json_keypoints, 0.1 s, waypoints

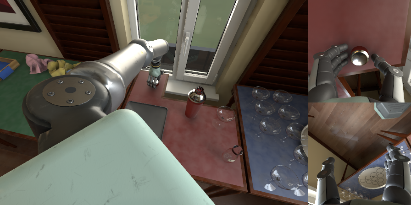R 424 -541 1082, 0 0 -100, 0 100 0, 126, tips 0 -75 145, 23 74 147, 0 74 147, -23 74 147. L 550 618 757, -1 0 -100, 94 34 -1, 58, tips 0 39 145, 23 -37 146, 0 -37 146, -23 -37 146. Base. Head 52 53. Camera 100 57 1485, 37 47 -80, 79 -62 0
{"right": {"points": [423.9, -541.1, 1202.0, 423.7, -613.9, 1081.8, 423.7, -467.8, 1082.1], "thumb": [0.0, -75.3, 145.1], "index": [23.0, 73.6, 146.7], "middle": [0.0, 73.6, 146.7], "ring": [-23.0, 73.6, 146.7]}, "left": {"points": [551.4, 617.4, 877.3, 587.0, 630.9, 756.9, 513.4, 604.3, 757.6], "thumb": [0.0, 38.5, 144.6], "index": [23.0, -37.4, 146.5], "middle": [0.0, -37.5, 146.4], "ring": [-23.0, -37.5, 146.3]}, "base": [0.0, 0.0, 0.000], "head": [0.905, 0.929]}

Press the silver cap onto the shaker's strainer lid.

{"right": {"points": [423.8, -540.7, 1202.2, 423.7, -613.6, 1082.2, 423.8, -467.5, 1082.3]}, "left": {"points": [550.6, 617.6, 875.5, 584.6, 630.1, 755.1, 514.2, 604.7, 755.9], "thumb": [0.0, 35.5, 144.5], "index": [23.0, -33.8, 146.5], "middle": [0.0, -33.9, 146.5], "ring": [-23.0, -34.4, 146.3]}, "base": [-0.2, -0.3, -0.001], "head": [0.899, 0.929]}
